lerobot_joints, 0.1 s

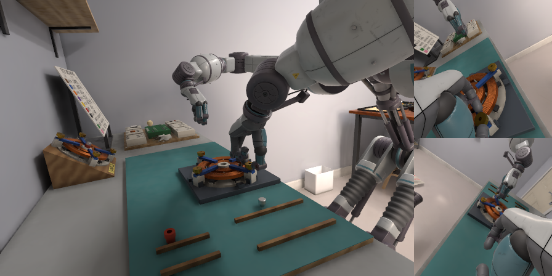R joints 147 69 -118 105 132 -66 -66, 640 -316 124, 0 1 -100, -1 100 1, 17, tips 24 32 133, 25 84 135, 9 54 92. L joints 153 45 -132 114 128 -33 -41, 640 97 69, -1 1 -100, -16 99 1, 13, tips 24 -34 133, 26 -82 135, 8 -54 91. Torso joints 364. Base. Camera 923 626 313, -30 -92 -25, -94 33 -9
{"right_j1.pos": 147.4, "right_j2.pos": 68.6, "right_j3.pos": -117.8, "right_j4.pos": 104.6, "right_j5.pos": 131.8, "right_j6.pos": -65.7, "right_j7.pos": -66.2, "right_grip.pos": 14, "right_thumb_x.pos": 24.4, "right_thumb_y.pos": 31.7, "right_thumb_z.pos": 133.0, "right_index_x.pos": 25.5, "right_index_y.pos": 84.1, "right_index_z.pos": 134.8, "right_middle_x.pos": 8.9, "right_middle_y.pos": 53.8, "right_middle_z.pos": 92.3, "left_j1.pos": 152.7, "left_j2.pos": 45.4, "left_j3.pos": -132.4, "left_j4.pos": 114.3, "left_j5.pos": 128.3, "left_j6.pos": -33.1, "left_j7.pos": -40.6, "left_grip.pos": 11, "left_thumb_x.pos": 24.0, "left_thumb_y.pos": -34.5, "left_thumb_z.pos": 133.0, "left_index_x.pos": 25.9, "left_index_y.pos": -81.9, "left_index_z.pos": 135.1, "left_middle_x.pos": 8.5, "left_middle_y.pos": -54.5, "left_middle_z.pos": 91.5, "t1.pos": 363.5, "forward.pos": 0.0, "left.pos": 0.0, "turn_left.pos": 0.0}

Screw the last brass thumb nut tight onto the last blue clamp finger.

{"right_j1.pos": 147.5, "right_j2.pos": 68.6, "right_j3.pos": -117.8, "right_j4.pos": 104.6, "right_j5.pos": 131.7, "right_j6.pos": -65.8, "right_j7.pos": -66.2, "right_grip.pos": 14, "right_thumb_x.pos": 23.6, "right_thumb_y.pos": 32.2, "right_thumb_z.pos": 133.1, "right_index_x.pos": 25.1, "right_index_y.pos": 84.1, "right_index_z.pos": 134.7, "right_middle_x.pos": 8.9, "right_middle_y.pos": 53.8, "right_middle_z.pos": 92.4, "left_j1.pos": 161.8, "left_j2.pos": 40.9, "left_j3.pos": -144.0, "left_j4.pos": 119.0, "left_j5.pos": 122.0, "left_j6.pos": -20.0, "left_j7.pos": -21.3, "left_grip.pos": 11, "left_thumb_x.pos": 23.9, "left_thumb_y.pos": -34.7, "left_thumb_z.pos": 133.0, "left_index_x.pos": 25.9, "left_index_y.pos": -82.0, "left_index_z.pos": 135.0, "left_middle_x.pos": 8.5, "left_middle_y.pos": -54.5, "left_middle_z.pos": 92.0, "t1.pos": 362.9, "forward.pos": 0.0, "left.pos": 0.0, "turn_left.pos": 0.0}
